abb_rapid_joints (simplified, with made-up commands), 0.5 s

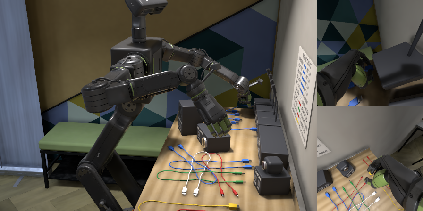R joints 93 96 -82 126 -108 71 -82, 417 -393 290, 29 46 -84, 60 -77 -22, 19, tips 15 30 125, 21 64 125, 4 64 125, -12 65 122, -27 67 109. L joints 64 54 -89 69 -142 73 -44, 545 531 31, 32 7 -95, 14 -99 -3, 3, tips 15 -35 106, 18 -60 110, 6 -45 63, -10 -43 56, -22 -42 51. Torso joints 461. Base. Camera 443 -1562 794, -20 92 -35, 98 21 0
T_ROB_R: MoveAbsJ [93.3,95.8,-82.2,125.9,-107.8,71.2,-81.6], v10, fine, tool0;
T_ROB_R: g_MoveTo 19.4;
T_ROB_R: Set_thumb [15.3,29.9,124.5];
T_ROB_R: Set_index [20.8,64.3,125.3];
T_ROB_R: Set_middle [4.2,64.3,124.8];
T_ROB_R: Set_ring [-12.2,64.5,121.8];
T_ROB_R: Set_little [-27.5,67.0,109.3];
T_ROB_L: MoveAbsJ [63.6,54.2,-88.5,68.5,-142.3,73.0,-43.7], v10, fine, tool0;
T_ROB_L: g_MoveTo 3.1;
T_ROB_L: Set_thumb [15.0,-34.6,106.2];
T_ROB_L: Set_index [18.5,-60.2,110.0];
T_ROB_L: Set_middle [6.4,-45.1,63.0];
T_ROB_L: Set_ring [-10.1,-43.2,55.9];
T_ROB_L: Set_little [-21.7,-41.5,51.2];
Set_torso [461.0];
Set_base [0.0,0.0,0.0];

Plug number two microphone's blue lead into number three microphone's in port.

T_ROB_R: g_MoveTo 19.8;
T_ROB_R: Set_thumb [15.4,29.6,124.6];
T_ROB_R: Set_index [20.7,64.5,125.3];
T_ROB_R: Set_middle [4.3,64.5,124.9];
T_ROB_R: Set_ring [-12.2,65.1,121.8];
T_ROB_R: Set_little [-27.6,67.0,109.3];
T_ROB_L: MoveAbsJ [63.7,51.7,-90.5,67.2,-147.2,75.8,-41.4], v20, fine, tool0;
T_ROB_L: g_MoveTo 0.0;
T_ROB_L: Set_thumb [20.1,-58.3,87.0];
T_ROB_L: Set_index [25.7,-28.0,80.9];
T_ROB_L: Set_middle [6.4,-44.4,62.9];
T_ROB_L: Set_ring [-10.3,-43.3,55.4];
T_ROB_L: Set_little [-21.2,-41.5,51.4];
Set_base [0.0,-0.2,0.0];
